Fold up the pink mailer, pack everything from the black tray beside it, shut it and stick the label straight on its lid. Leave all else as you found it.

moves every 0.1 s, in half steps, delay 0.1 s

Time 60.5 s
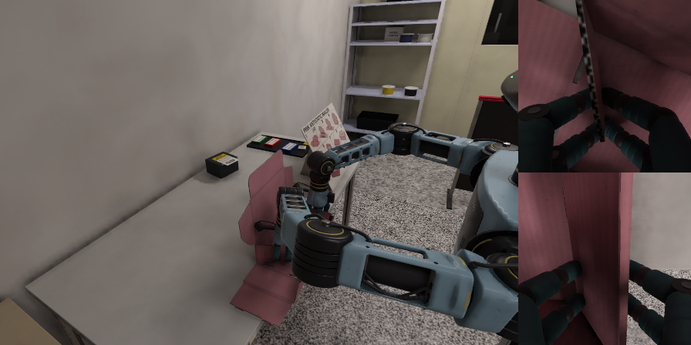C529 R547660453498600497551503586032t518473629i519521629m481522629r481474630e620597479 L515666418489599502510499599000t519502628i519490629m481496630r481505630e527590344

hold
R497502499500500500500
hold
Lm500528480r500470479
Lm500527480r500471479
Rt500513497i500481493m500481493r500520494 Lm500528480r500471480
Rt500504500i500494499m500494499r500506499 L491528496
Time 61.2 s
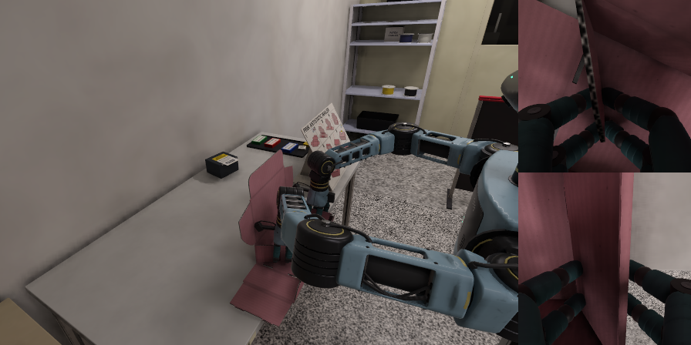C529 R547660454497600497550504587031t518474629i519521629m481522629r481474630e620597479 L515666418489599502510499599000t519502628i519490628m481495629r481505629e527590344

Rt500499500i500501500m500501500r500499500 Lm500528481
Rt500497500i500503500m500503500r500497500 Lm500529481
hold
Rr500499500
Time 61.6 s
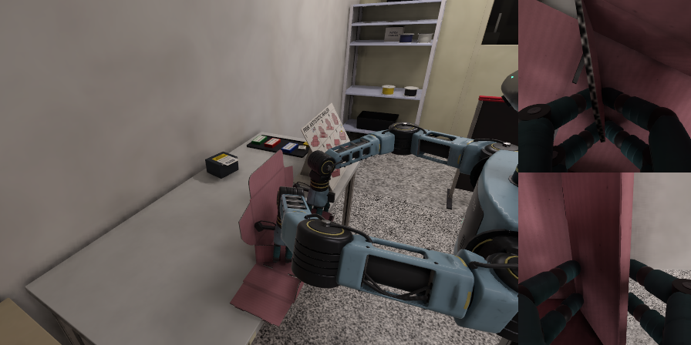C529 R547660453497600497550504587037t518470630i519524630m481525630r481470630e620597479 L515666418488599502510499600000t519502628i519490628m481495629r481504629e527590344

Rm500501500
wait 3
R495496496486500497500
R496488493474498495500 L491530496
R499484494461500493500
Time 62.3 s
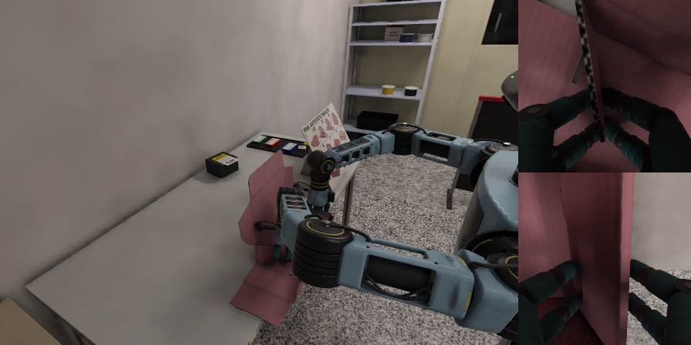C529 R547659453498600493550507586039t518469630i519525630m481526630r481470630e620597479 L515666418488599502510499600000t519502628i519490628m481495629r481504629e527590344

R502486496456500494500 L491532496
R508490498456504494500t500500499i500498499m500498499
R510494497456504494500m500497499
R516496495458508493500i500497499
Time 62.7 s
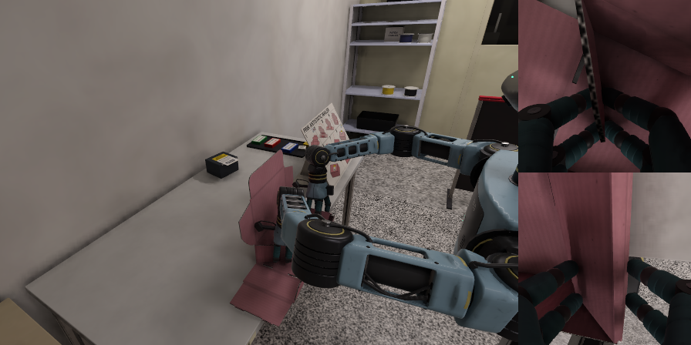C529 R549657452501595470551526582042t518469629i519527630m481528630r481470630e622600480 L515666418488599502510499600000t519502628i519490628m481495629r481504629e527590344

R519498493460512492500t500501500i500496499m500496499
R523500491464518491500t500502500
R522502489473522493500
R517502490488528500500
